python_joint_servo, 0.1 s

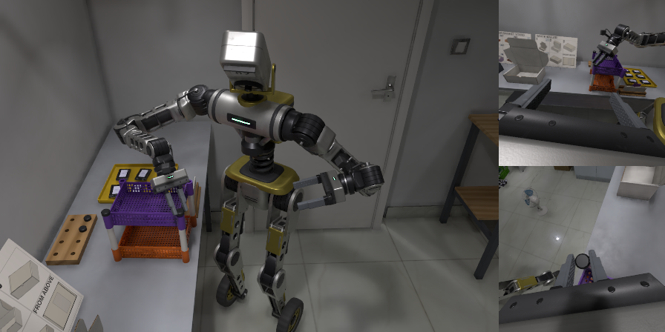R joints 63 45 -66 123 -110 64 8, 416 -37 234, 28 58 -77, 90 -43 1, 26. L joints -30 36 64 132 -55 83 -54, 274 310 345, 56 -79 -27, -83 -54 -14, 110. Torso joints 473. Base. Camera 1125 687 1070, -70 -45 -56, -54 84 -1
right.servo_j([1.095, 0.781, -1.149, 2.142, -1.920, 1.117, 0.138])
right.gripper.move(0.026)
left.servo_j([-0.531, 0.624, 1.125, 2.303, -0.967, 1.447, -0.934])
left.gripper.move(0.110)
torso.move(0.473)
base.move(0.000, 0.000, 0.000)

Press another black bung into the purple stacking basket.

right.servo_j([1.084, 0.780, -1.156, 2.137, -1.930, 1.110, 0.133])
right.gripper.move(0.000)
left.servo_j([-0.530, 0.626, 1.124, 2.302, -0.968, 1.446, -0.933])
